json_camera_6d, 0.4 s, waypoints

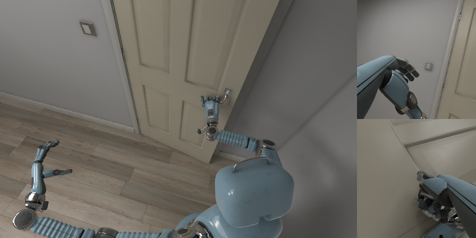R 215 -106 1309, 41 -19 89, -22 -97 -10, 0, tips 56 137 64, 23 83 89, 6 78 69, -12 75 69, -31 84 85. L -492 162 869, 60 -26 76, 47 88 -8, 108, tips 16 -23 126, 25 -155 127, 7 -155 127, -11 -156 122, -28 -156 103. Camera 1952, 4 -56 -83
{"right": {"position": [0.215, -0.106, 1.309], "rotation": [-0.886, 0.149, 0.439, -0.215, -0.971, -0.104], "gripper": 0.000, "thumb": [0.056, 0.137, 0.064], "index": [0.023, 0.083, 0.089], "middle": [0.006, 0.078, 0.069], "ring": [-0.012, 0.075, 0.069], "little": [-0.031, 0.084, 0.085]}, "left": {"position": [-0.492, 0.162, 0.869], "rotation": [0.647, -0.406, -0.646, 0.473, 0.877, -0.077], "gripper": 0.108, "thumb": [0.016, -0.023, 0.126], "index": [0.025, -0.155, 0.127], "middle": [0.007, -0.155, 0.127], "ring": [-0.011, -0.156, 0.122], "little": [-0.028, -0.156, 0.103]}}

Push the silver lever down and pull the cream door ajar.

{"right": {"position": [0.159, -0.080, 1.263], "rotation": [-0.943, -0.125, 0.309, 0.041, -0.963, -0.266], "gripper": 0.000, "thumb": [0.056, 0.137, 0.065], "index": [0.023, 0.080, 0.084], "middle": [0.006, 0.077, 0.065], "ring": [-0.013, 0.075, 0.067], "little": [-0.031, 0.082, 0.084]}, "left": {"position": [-0.493, 0.163, 0.868], "rotation": [0.647, -0.407, -0.645, 0.475, 0.877, -0.077], "gripper": 0.108, "thumb": [0.016, -0.023, 0.126], "index": [0.025, -0.155, 0.127], "middle": [0.007, -0.155, 0.127], "ring": [-0.011, -0.156, 0.122], "little": [-0.028, -0.156, 0.103]}}
